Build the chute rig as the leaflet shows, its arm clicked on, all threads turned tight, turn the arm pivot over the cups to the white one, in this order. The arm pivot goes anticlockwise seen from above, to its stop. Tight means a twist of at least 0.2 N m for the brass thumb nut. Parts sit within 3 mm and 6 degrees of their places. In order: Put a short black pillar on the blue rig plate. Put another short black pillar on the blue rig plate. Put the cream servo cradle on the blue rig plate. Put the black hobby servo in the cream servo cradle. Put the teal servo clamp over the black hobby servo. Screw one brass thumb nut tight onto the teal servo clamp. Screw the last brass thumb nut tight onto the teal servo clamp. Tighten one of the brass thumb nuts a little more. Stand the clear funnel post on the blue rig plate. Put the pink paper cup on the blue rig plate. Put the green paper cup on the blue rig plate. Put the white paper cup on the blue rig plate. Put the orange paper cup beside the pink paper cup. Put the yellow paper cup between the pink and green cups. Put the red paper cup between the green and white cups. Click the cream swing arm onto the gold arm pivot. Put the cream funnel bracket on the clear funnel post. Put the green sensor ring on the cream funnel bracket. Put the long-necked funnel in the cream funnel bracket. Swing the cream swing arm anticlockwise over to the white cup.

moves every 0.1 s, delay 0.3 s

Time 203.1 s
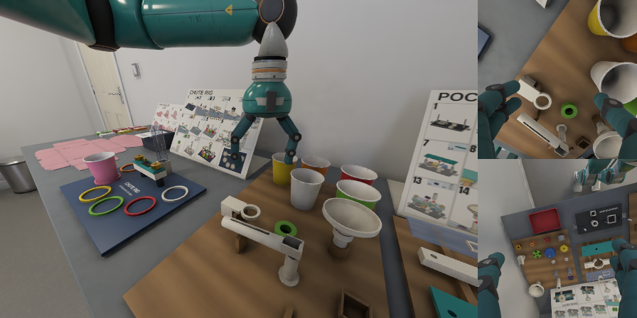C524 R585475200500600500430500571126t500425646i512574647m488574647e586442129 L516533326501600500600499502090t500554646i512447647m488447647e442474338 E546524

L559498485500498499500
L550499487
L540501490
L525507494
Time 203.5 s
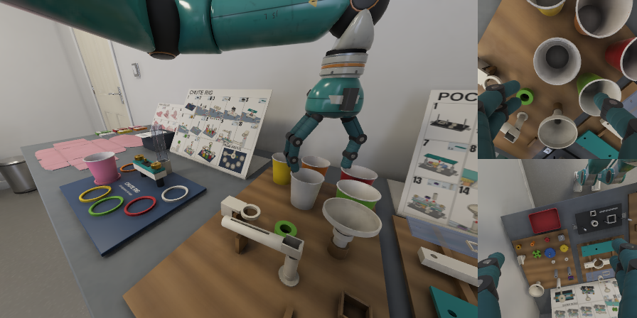C524 R585475200500600500430500571126t500425646i512574647m488574647e586441129 L543532319500600499600500505090t500554646i512447647m488447647e469477332 E546524

L513513497501499500500
L505510499
L501504500500500499500
hold
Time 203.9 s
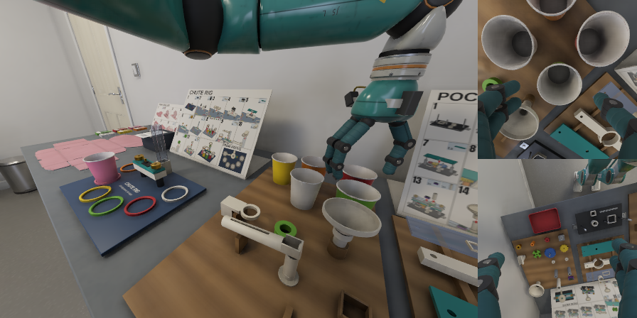C524 R585475200500600500430500571126t500425646i512574647m488574647e586441129 L555535316500600499600500506090t500554646i512447647m488447647e481478327 E546524

L499500500
L500502500
L500511500
L500521499
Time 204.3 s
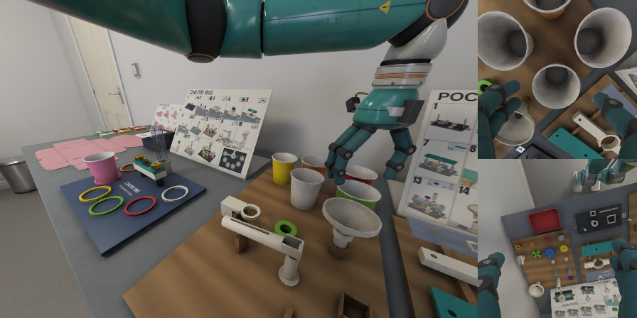C524 R585475200500600500430500571126t500425646i512574647m488574647e586441129 L556536316501600499600499506090t500554646i512447647m488447647e481479327 E546524

L500524500
L500520500
L500512500
hold
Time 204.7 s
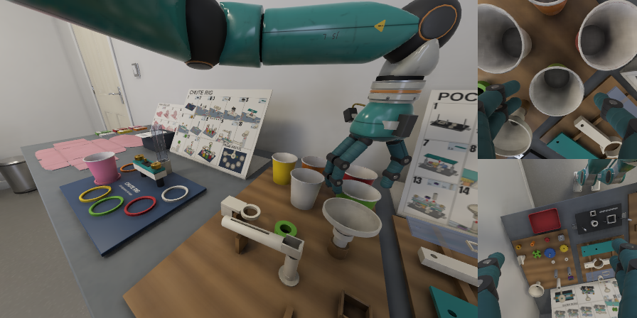C524 R585475200500600500430500571126t500425646i512574647m488574647e586441129 L556543316501600499600499507090t500554646i512447647m488447647e481483326 E546524

L500500500
hold
Lt500494500i500504500m500503500
Lt500486500i500512500m500511500
Lt500487500i500512500
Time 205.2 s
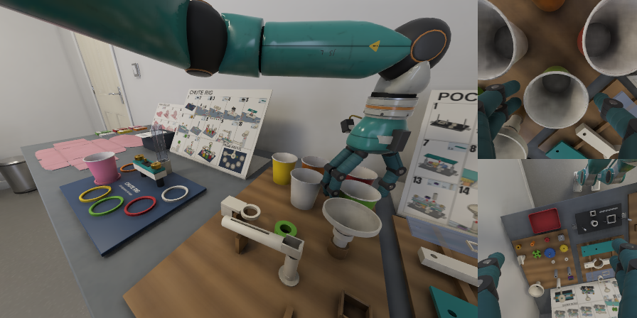C524 R585475200500600500430500571126t500425646i512574647m488574647e586441129 L556546316501600499600499507090t500554646i512447647m488447647e481484326 E546524

Lt500492500i500512500m500511500
Lt500497500i500505500m500505500
Lt500498500i500505500m500505500
Lt500501500i500501500m500500499
Lt500501500i500505500m500506500
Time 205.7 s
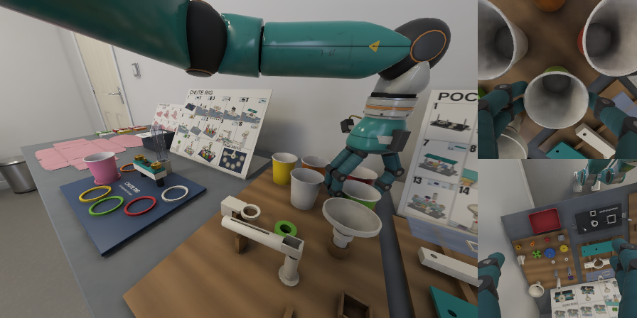C524 R585475200500600500430500571126t500425646i512574647m488574647e586441129 L556546316501600499600499507065t500541646i512460647m488458647e481484326 E546524

Lt500496499i500508499m500508499
Lt500492499i500510499m500511499
Li500510499
Lt500490499i500510499m500508499
Lt500492499i500508499
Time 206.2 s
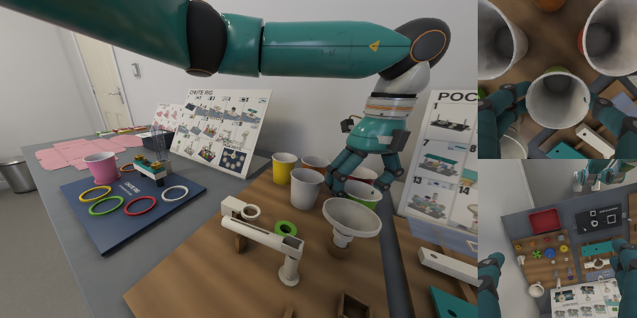C524 R585475200500600500430500571126t500425646i512574647m488574647e586441129 L556546316501600499600499507060t500541646i512465646m488464647e481484326 E546524

Lt500494500i500505500m500504500
Lt500496500i500503500m500503500
L500498500t500498500i500502500m500501500
L500489500t500499500
L500477500m500501500
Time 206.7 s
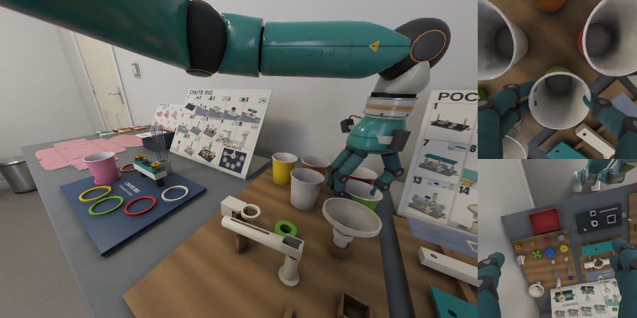C524 R585475200500600500430500571126t500425646i512574647m488574647e586441129 L556546316501600499600499507057t500540646i512467647m488467647e481484326 E546524

L498464501t500500499i500502500
L494456502
L481455503i500501500
L466461505
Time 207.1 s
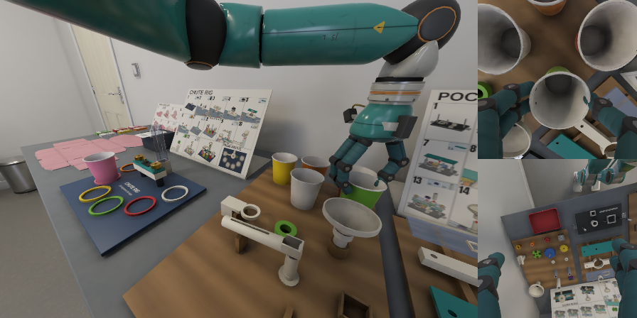C524 R585475200500600500430500571126t500425646i512574647m488574647e586441129 L555537316501600499600499506058t500541646i512467647m488466647e480479327 E546524

L453476508t500500501
L444490509
L440498509
L440500510t500498500
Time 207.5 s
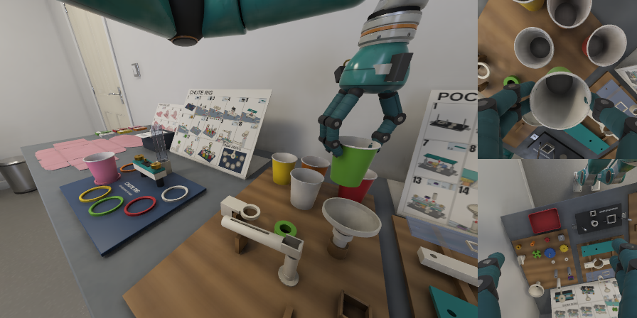C524 R585475200500600500430500571126t500425646i512574647m488574647e586441129 L542520318501600500600499506058t500542645i512467647m488467647e468471333 E546524

L440501510t500497500i500502500m500501500
L439501509
L440501509i500501500m500502500
L440501510
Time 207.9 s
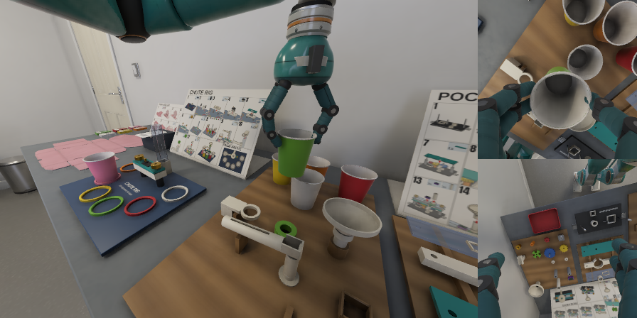C524 R585475200500600500430500571126t500425646i512574647m488574647e586441128 L515520323501600500600499506058t500542646i512467647m488467647e441469338 E546524

L440501510t500499500m500501500
L440500509
L440500509
L440500509
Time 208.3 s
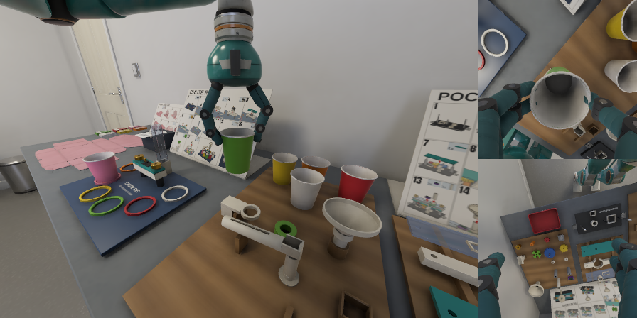C524 R585475200500600500430500571126t500425646i512574647m488574647e586441128 L488520327501600500600499506057t500542646i512467647m488467647e413461332 E546524

L440500509
L439500507
L439500502e473462448
L440500498e478469449
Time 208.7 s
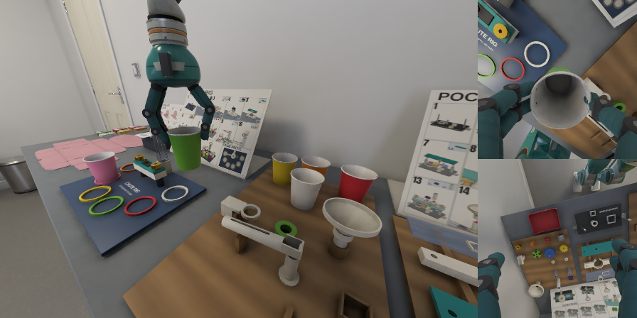C524 R585475200500600500430500571126t500425646i512574647m488574647e586441128 L462521331502600500600498507058t500542646i512467647m488467647e390444314 E546524

L442500493e484473449
L444504489500499501500e489478453
L451516488
L461528490
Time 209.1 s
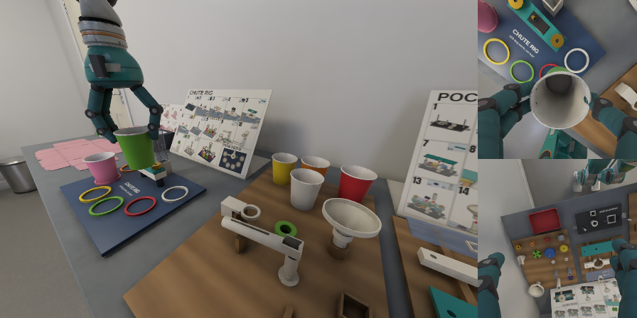C524 R585475200500600500430500571126t500425646i512574647m488574647e586442128 L435521331502600500600498507058t500542646i512467647m488467647e380429291 E546524

L476538494
L489541497
L497534499500501500500
L500523500
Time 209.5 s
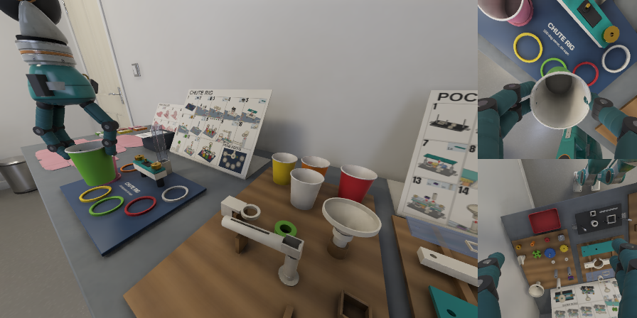C524 R585475200500600500430500571126t500425646i512574647m488574647e586441129 L418533327502600500600498508058t500542646i512467647m488467647e379426284 E546524

L500512500
hold
hold
hold
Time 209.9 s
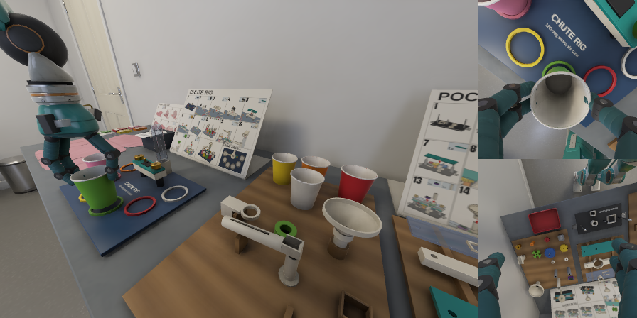C524 R585475199500600500430500571126t500425646i512574647m488574647e586441128 L418544326502600500600498507058t500542646i512467647m488467647e381429292 E546524

L501503500501500501500
L501506500
L501507501501500500500
L500506501
L500504500
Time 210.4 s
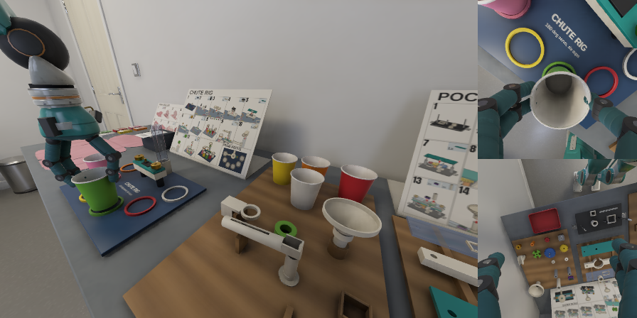C524 R585475200500600500430500571126t500425646i512574647m488574647e586441129 L418545326501600501600499507058t500542646i512467647m488467647e381430293 E546524

hold
hold
hold
L500499500t500499500
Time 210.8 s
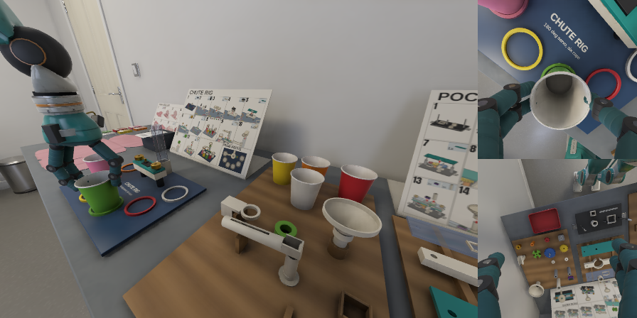C524 R585475200500600500430500571126t500425646i512574647m488574647e586441129 L418547327501600502600499507058t500542646i512467647m488467647e382430295 E546524

L500498500t500499500i500501500m500501500
Lt500502500i500498500m500498500
Lt500503500i500497500m500497500
Lt500505500i500495500m500495500
Lt500508500i500488500m500488500
Lt500514500i500482500m500482500
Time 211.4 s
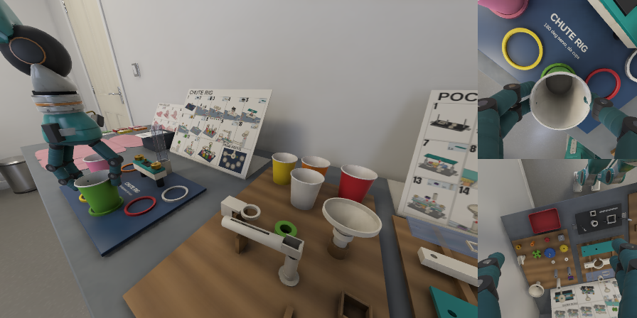C524 R585475200500600500430500571126t500425646i512574647m488574647e586441129 L418546327501600502600499507059t500543646i512467647m488466647e382430294 E546524

L500498500t500509500
L500488500t500504499
L501479500
L508479500e495496487
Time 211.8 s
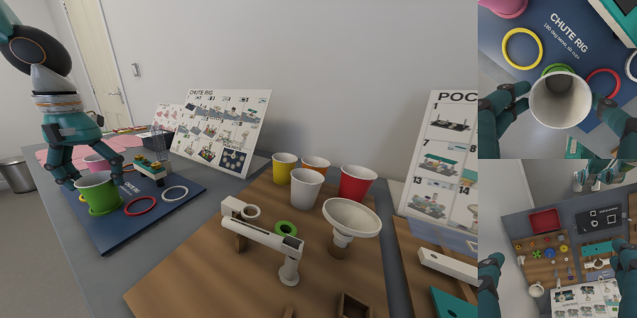C524 R585475200500600500430500571126t500425646i512574647m488574647e586441129 L418546327501600502600499507083t500553646i512453647m488453647e382430294 E546524

L517484501
L531491502
L544496502
L553498502
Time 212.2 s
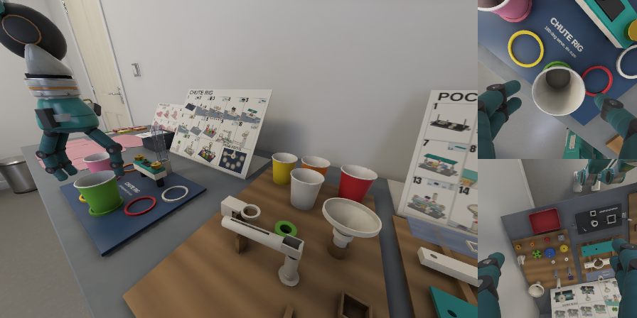C524 R585475199500600500430500571126t500425646i512574647m488574647e586441128 L420538327501600502600499507090t500554645i512447647m488447647e380428289 E546524

L558498502
L560498502
L561498502
L561498502
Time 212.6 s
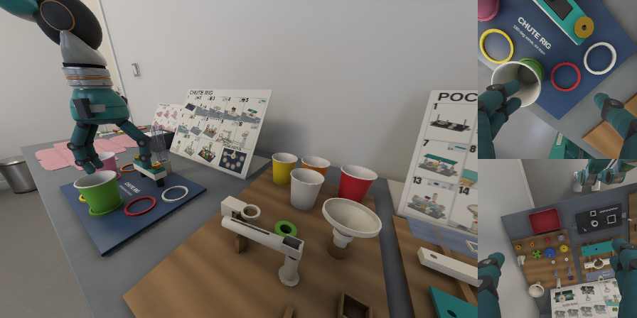C524 R585475200500600500430500571126t500425646i512574647m488574647e586441129 L440536327500600501600499507090t500554645i512447647m488447647e384437304 E546524

L560498502
L560497502499499500500e545534536
L561497502e552530531
L561497502
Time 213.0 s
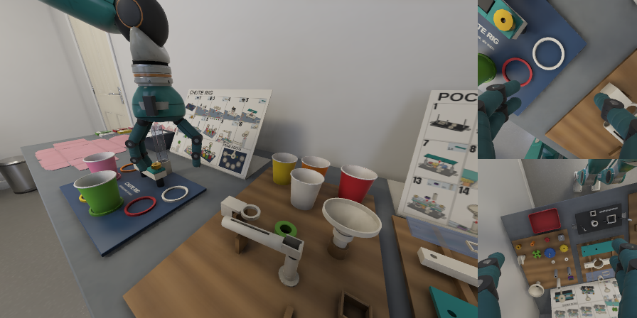C524 R585475200500600500430500571126t500425646i512574647m488574647e586441129 L467535328500600501600500507090t500554645i512447647m488447647e398455324 E546524

L560500501
L560497502
L560497502
L560498502
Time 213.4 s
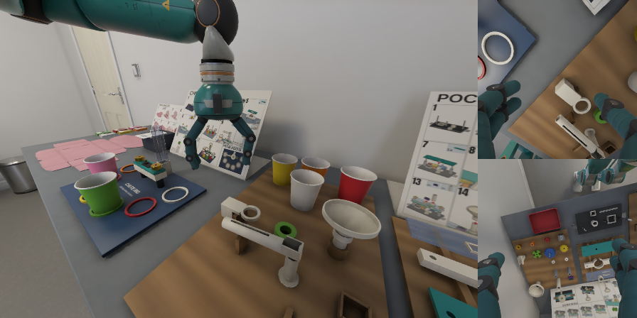C524 R585476200500600500430500571126t500425646i512574647m488574647e586442129 L494534329500600500600500507090t500554645i512447647m488447647e423468336 E546524

L558498501500500499500
L549498501
L539500501
L524507501
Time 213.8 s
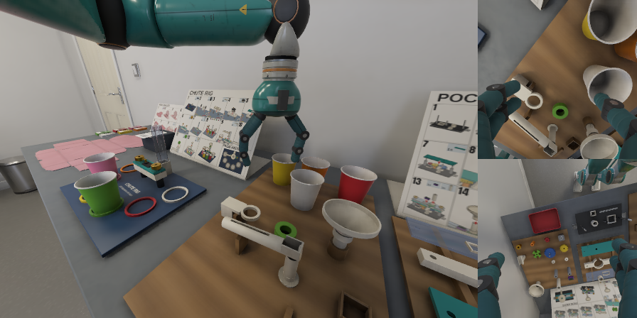C524 R585475200500600500430500571126t500425646i512574647m488574647e586442128 L521533329500600499600500507090t500554645i512447647m488447647e449474337 E546524

L512513501
L504510500
L501504500
hold
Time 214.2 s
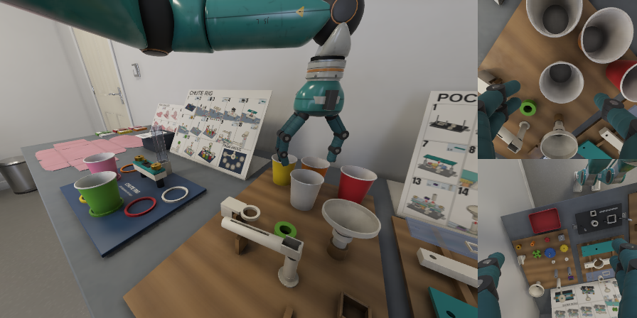C524 R585475200500600500430500571126t500425646i512574647m488574647e586442128 L535534329500600499600500507090t500554645i512447647m488447647e460477335 E546524

hold
L500511500
L500522501500501500500
L500525500
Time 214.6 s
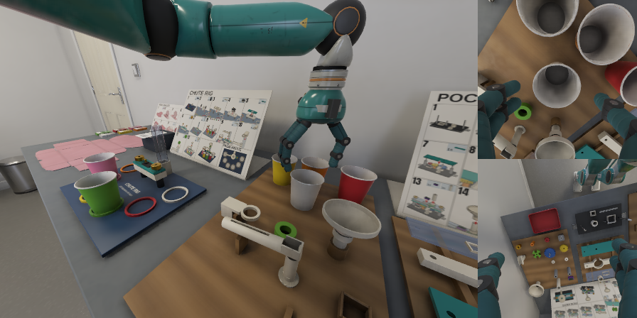C524 R585475200500600500430500571126t500425646i512574647m488574647e586442128 L536536329500600500600500507090t500554645i512447647m488447647e461477335 E546524

L500520500
L500512500
hold
hold
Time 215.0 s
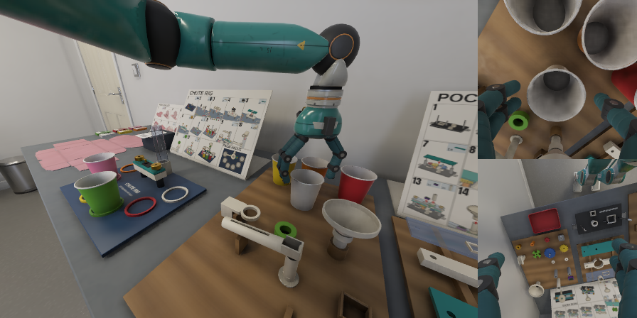C524 R585475200500600500430500571126t500425646i512574647m488574647e586442128 L536546330500600499600500507090t500554645i512447647m488447647e461482334 E546524

Lt500494501i500503500m500504500
Lt500486501i500511500m500512500
hold
Lt500492500i500511500m500512500
Lt500497500i500504500m500505500
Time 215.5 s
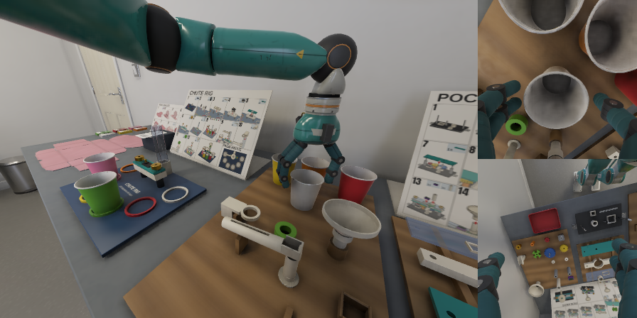C524 R585475200500600500430500571126t500425646i512574647m488574647e586442128 L536547330500600500600500507082t500549646i512450647m488451647e461482334 E546524

Lt500498500i500505500m500505500
Lt500501500i500500499m500501500
Lt500501499i500507499m500505499
Lt500496499i500508499m500508499
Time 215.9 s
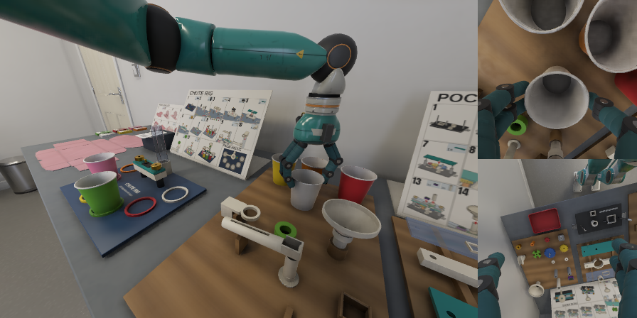C524 R585475200500600500430500571126t500425646i512574647m488574647e586442128 L536547330500600500600500507063t500541646i512460647m488461647e461482334 E546524

Lt500492499i500510499m500510499
Lt500491499i500508499m500509499
Lt500490499i500508499m500509499
Lt500492499
Lt500494500i500505500m500506500
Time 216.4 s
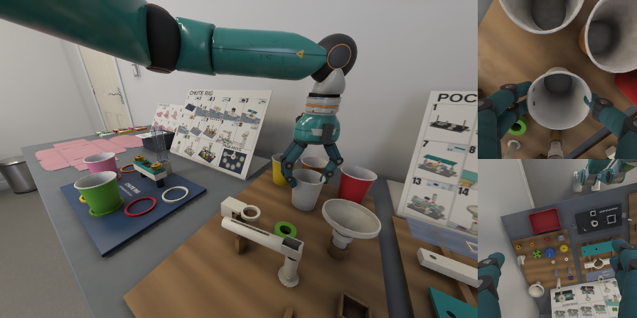C524 R585475200500600500430500571126t500425646i512574647m488574647e586442128 L536547330500600500600500507059t500541645i512465646m488465646e461482334 E546524

Lt500496500i500503500m500504500
L500499500t500498500i500502500m500502500
L499490500t500499500i500501500
L497479501
L490470501t500499500
L479468502t500499500m500501500
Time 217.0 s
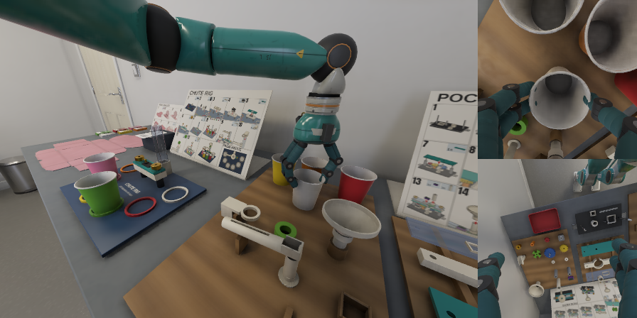C524 R585475200500600500430500571126t500425646i512574647m488574647e586442128 L536545330500600500600500507057t500541646i512467646m488467647e461481334 E546524

L465476503t500500499
L455487505
L447495505e448486504
L444498505t500500501i500501500
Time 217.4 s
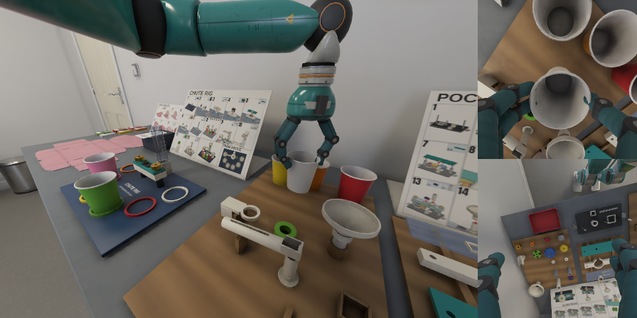C524 R585475200500600500430500571126t500425646i512574647m488574647e586442128 L527533331501600500600499506058t500542645i512467646m488467647e451475337 E546524

L443500505i500500501
L443500506i500500501
L442501505t500498500i500501500m500502500
L443500505t500497499i500502499
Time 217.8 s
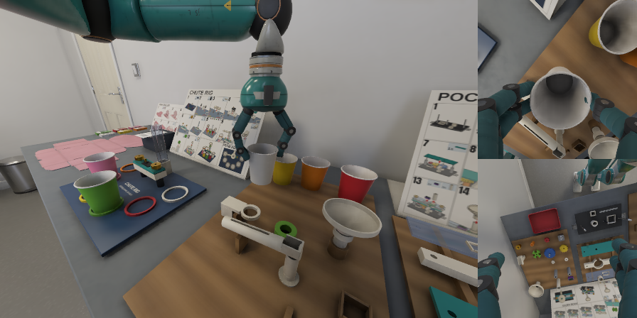C524 R585475200500600500430500571126t500425646i512574647m488574647e586441128 L503531333501600500600499506059t500543646i512467647m488467647e427468336 E546524

L443500505
L444501505t500498500
L448501505i500501500
L455504504
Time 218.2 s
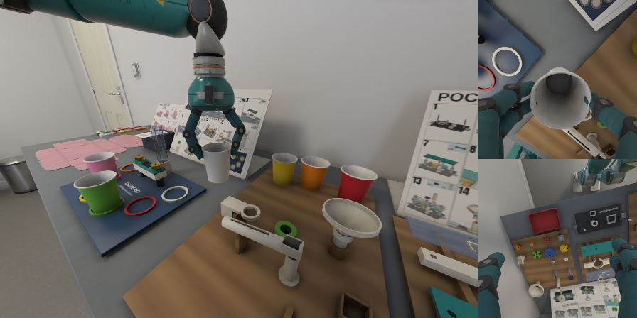C524 R585475200500600500430500571126t500425646i512574647m488574647e586441128 L477531336501600500600499507057t500542645i512467647m488467647e403458328 E546524

L465515503t500499500
L476524502
L487525501
L495520501
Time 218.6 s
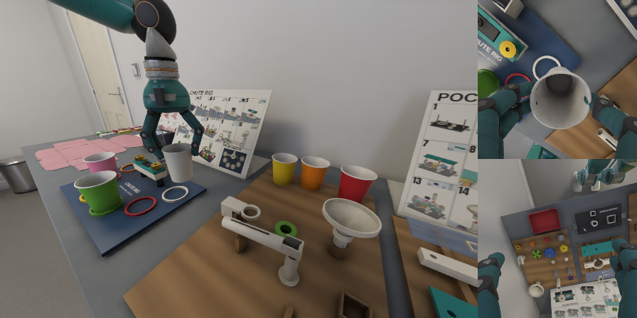C524 R585475199500600500430500571126t500425646i512574647m488574647e586442128 L457535337501600500600499507058t500542646i512467647m488468647e391447316 E546524

L500511500i500501500
L500504500
Li500501500
Li500501500
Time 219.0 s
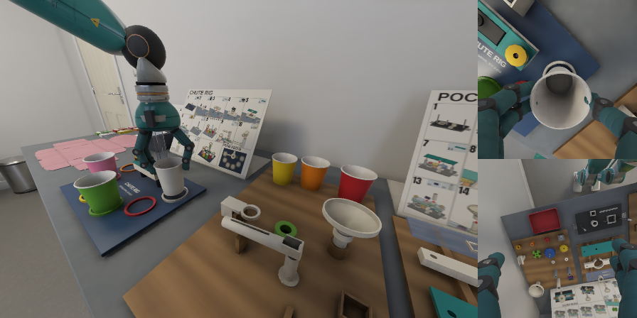C524 R585475200500600500430500571126t500425646i512574647m488574647e586441128 L454543338501600500600499507058t500542646i512467647m488468647e391449317 E546524

Li500500499
L501503500501499501500i500500499
L502506500501499502500i500500501
L501507500i500500501
L500507501
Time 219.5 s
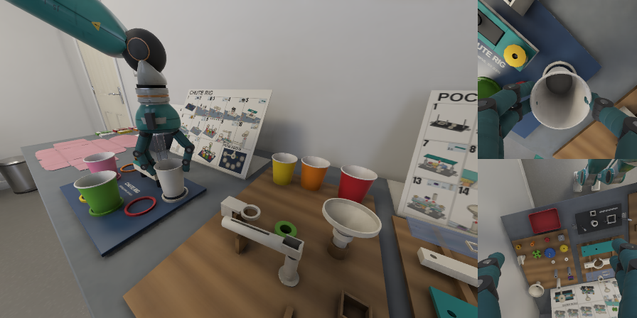C524 R585475200500600500430500571126t500425646i512574647m488574647e586441128 L454544338501600500600499507058t500542646i512467646m488468647e391450317 E546524

hold
hold
L500500500
hold
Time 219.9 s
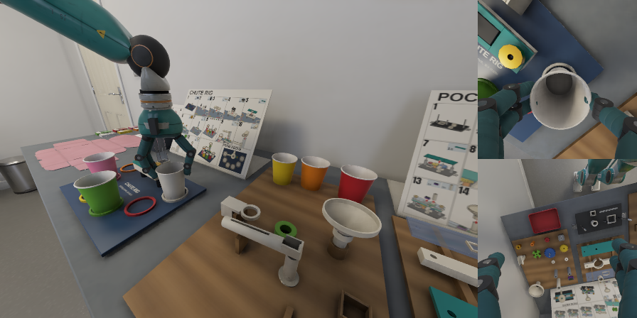C524 R585475200500600500430500571126t500425646i512574647m488574647e586441128 L454547338499600501600501508058t500542646i512467647m488468647e392452319 E546524

Lm500501500
L500499500t500499500
L500498500t500501500i500499500m500499500
Lt500503500i500497500m500498500
Lt500504500i500496500m500496500
Lt500505500i500495500m500495500
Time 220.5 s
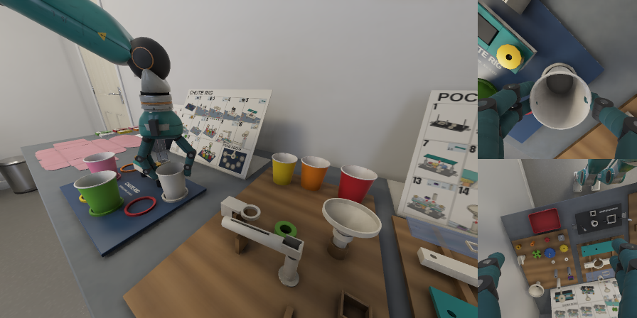C524 R585475200500600500430500571126t500425646i512574647m488574647e586441128 L454546338499600501600501508058t500542646i512467647m488468647e392451319 E546524

Lt500509500i500486500m500485500
Lt500506500
L500498500t500502500
L500488500
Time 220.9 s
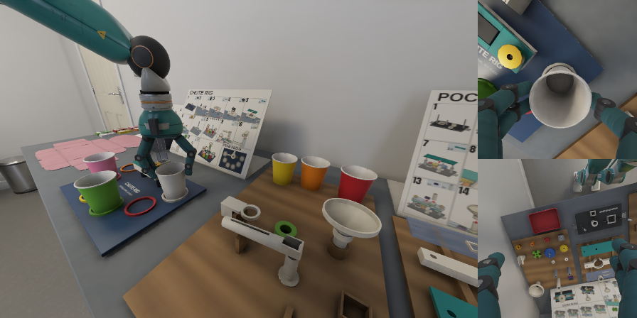C524 R585475200500600500430500571126t500425646i512574647m488574647e586441129 L454546338499600501600501508066t500547646i512463647m488464647e392451319 E546524

L501479500
L509479501500499500500
L520484502500497500500
L535491505500495500500
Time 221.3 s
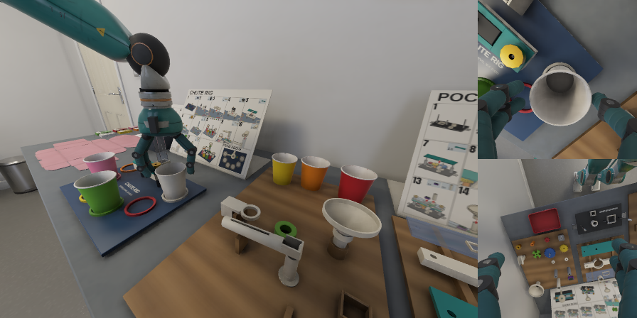C524 R585475200500600500430500571126t500425646i512574647m488574647e586441128 L454543338499600501600501508082t500550646i512451647m488452647e391449317 E546524

Re500500500 L547496507500493500500e530526527
L556497507500491500500
L561496507500490499500
L562497507500490499500
